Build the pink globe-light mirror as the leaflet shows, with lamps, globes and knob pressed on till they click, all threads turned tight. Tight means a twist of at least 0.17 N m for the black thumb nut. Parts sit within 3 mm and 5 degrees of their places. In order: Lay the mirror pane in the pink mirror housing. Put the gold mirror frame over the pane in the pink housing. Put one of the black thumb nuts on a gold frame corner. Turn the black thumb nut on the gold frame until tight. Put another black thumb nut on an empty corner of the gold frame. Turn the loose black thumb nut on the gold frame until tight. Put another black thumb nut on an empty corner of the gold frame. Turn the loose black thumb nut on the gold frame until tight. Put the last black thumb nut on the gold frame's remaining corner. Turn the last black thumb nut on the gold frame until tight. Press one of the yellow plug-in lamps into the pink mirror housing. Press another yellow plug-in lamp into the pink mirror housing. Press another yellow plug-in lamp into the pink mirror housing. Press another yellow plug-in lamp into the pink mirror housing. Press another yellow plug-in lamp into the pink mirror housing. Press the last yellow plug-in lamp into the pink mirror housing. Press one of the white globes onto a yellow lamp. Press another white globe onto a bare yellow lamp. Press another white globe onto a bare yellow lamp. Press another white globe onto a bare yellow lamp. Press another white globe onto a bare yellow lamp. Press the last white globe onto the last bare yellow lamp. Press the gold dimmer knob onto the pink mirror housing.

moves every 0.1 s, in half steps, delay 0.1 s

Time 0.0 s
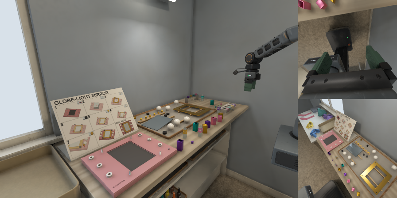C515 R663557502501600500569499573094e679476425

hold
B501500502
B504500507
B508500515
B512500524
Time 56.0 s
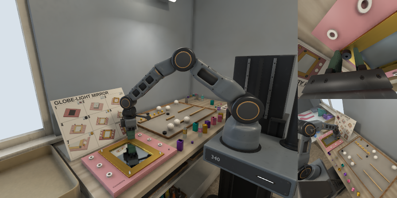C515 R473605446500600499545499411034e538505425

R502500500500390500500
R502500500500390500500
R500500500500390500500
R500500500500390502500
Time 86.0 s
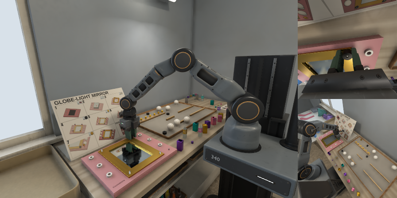C515 R474606446501600500582500557024e538505425

R500500502500614498500
R500500500500606498500
R500500502500568498500
R502500500500530500500
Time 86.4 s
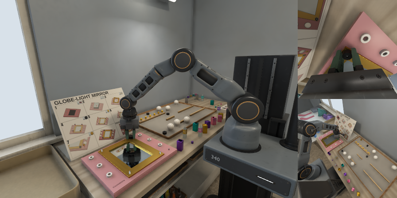C515 R473606446501600499600499491025e538505425

R502500500
hold
R502500500502506500500
R502500500502530498500
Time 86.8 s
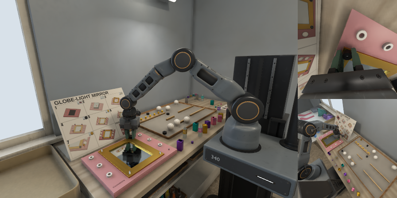C515 R473606446500600499598500479024e538505425

R500500500500550498500
R500500500500540500500
R502500500500518500500
hold
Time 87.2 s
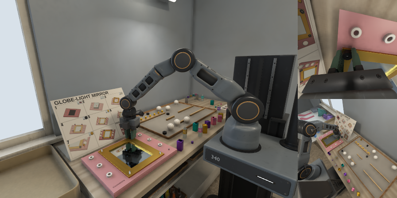C515 R473606446500600499590499456024e538505425

hold
R500500500500546500500
R500500500500592498500
R500500500500614498500
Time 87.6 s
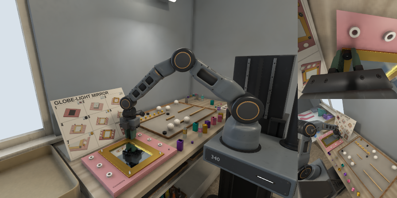C515 R473606446500600500578500438025e538505425

R500500500500616498500
R500500500500616500500
R502500500500610500500
R502500500498572500500
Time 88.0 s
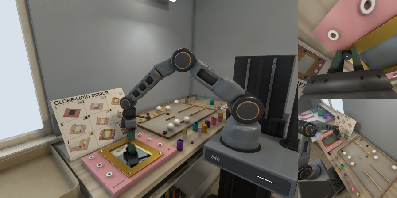C515 R473606446499600500508500400024e538505425

hold
hold
hold
R500500500500502500510
R500500500500502500509
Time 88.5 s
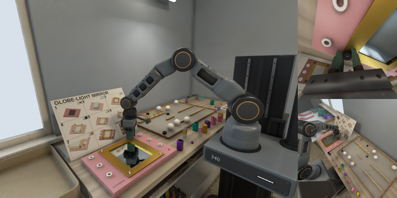C515 R474606446499600499488499401024e538505426

hold
hold
hold
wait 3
R500474500500500500507
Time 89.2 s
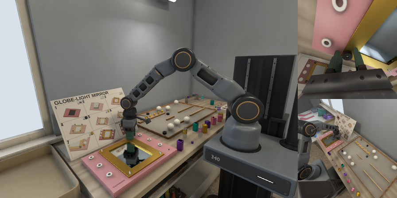C515 R474606446499600499487499401033e538505426

R500446500
R500418500500496500500
R504408500500488498500
R510422503500464500500
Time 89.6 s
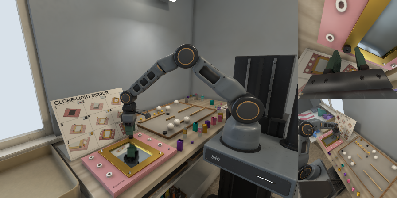C515 R474594446499600499489499401040e543499424

R517448509500442500500
R521472510500426500500
R523484512500420500500
R525490512500416500500
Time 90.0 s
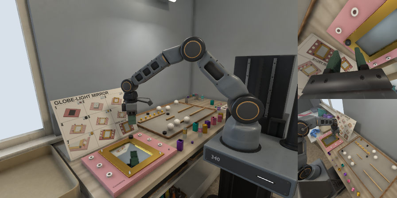C515 R477584448500600499531499405040e548494423

R523494512500416500500
R523498510500416500500
R523500510500416500500
R525500510500416500500
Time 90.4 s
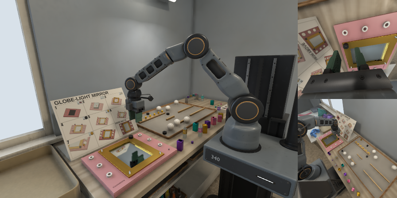C515 R482583450500600499579499439040e551492424

R525500512500416500500
R525500512500416500500
R523500512500416502500
R523500510500416502500
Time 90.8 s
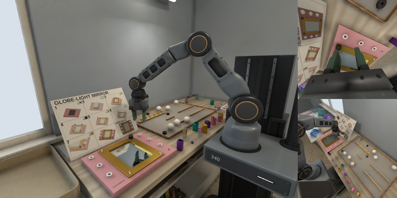C515 R487583452501600500600499495040e555490424

R523500510500416500500
R523498510500416500500
R525500512500416500500
R525500512500416500500
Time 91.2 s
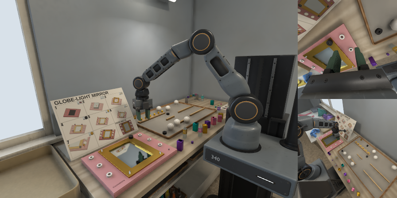C515 R492583454501600500589500546040e557488424

R523500510502416500500
R523500510500416500500
R525500512500416500500
R525500512500416500500
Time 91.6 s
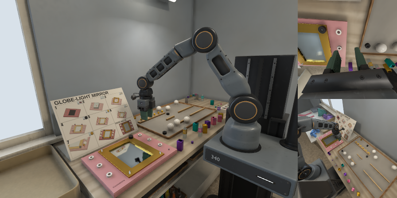C515 R497583457501600500540499592040e561486425

R525502510500416500500
R525504512500416500500
R529506514500416502500
R531510515500418502500
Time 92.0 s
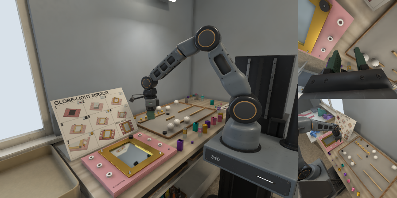C515 R502583459501600501488500599040e563485425

R536516517500424500500
R542526520502438500500
R550538524502456500500
R556550525500476500500
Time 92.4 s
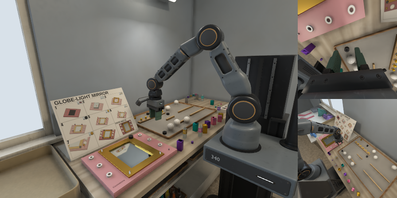C515 R511588463500600501436499577040e566484427

R554556525
R546550520
R535536515
R519518508
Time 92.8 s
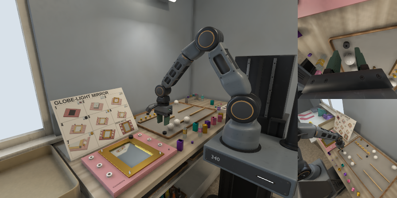C515 R520597467500600500431499572040e566485431

R506506503
hold
hold
hold
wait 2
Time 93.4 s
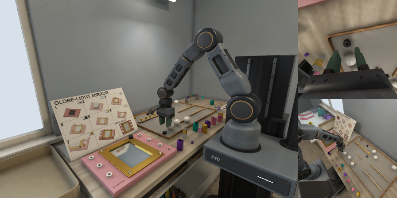C515 R523600468500600500431499572040e566486432

R496518498
R494538495
R491548493
R494544495
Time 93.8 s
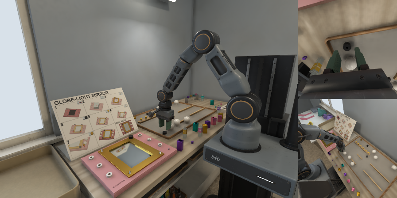C515 R522605468500600500431500572040e563488434

R498536498
R500528500
R500522500
R500516500
